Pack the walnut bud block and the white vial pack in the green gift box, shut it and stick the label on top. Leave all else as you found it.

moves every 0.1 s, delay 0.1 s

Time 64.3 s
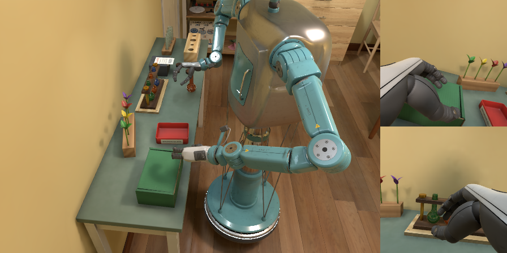C542 R481709571447567448415459533024t515528624i521566625m504566625e541643639 L493699436466557575593506537056t515489625i521418625m504418625e590644380

R487495548509500511500
R490498550509501511500
R494502550509501510500
R498506550509501510500
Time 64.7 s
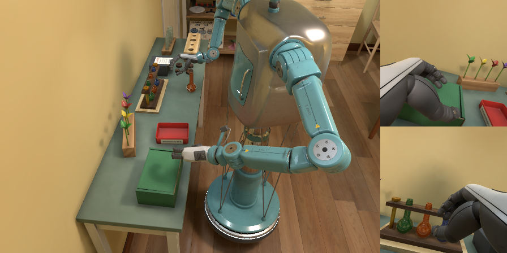C542 R476707589438565456422444528024t515528624i521566625m504566625e543634642 L493699436466557575593506537056t515489625i521418625m504418625e590644380

R502510550510501510500
R505512550510501510500
R508514549509501510500
R510516548509501509500
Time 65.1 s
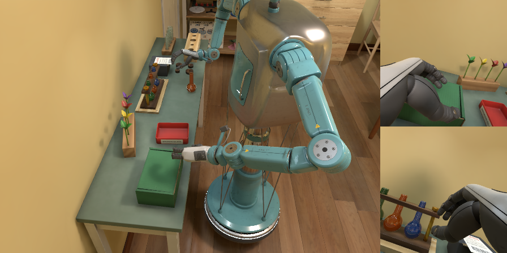C542 R476711614427559466433428518024t515528624i521566625m504566625e544635642 L493699436466557575593506537056t515489625i521418625m504418625e590644380

R510516548510502509500
R509516547510502508500
R508517545510503507500
R506514536508503506500
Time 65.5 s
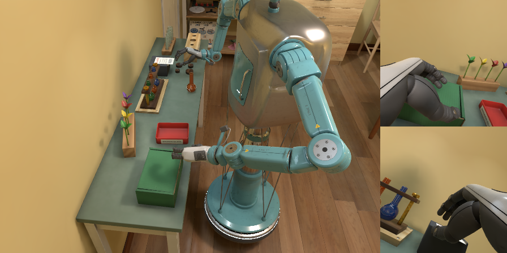C542 R480718635419554475443418509024t515528624i521566625m504566625e545644639 L493699436466557575593506537056t515489625i521418625m504418625e590644380

R503510525506503504500
R501506513e497511494
hold
hold
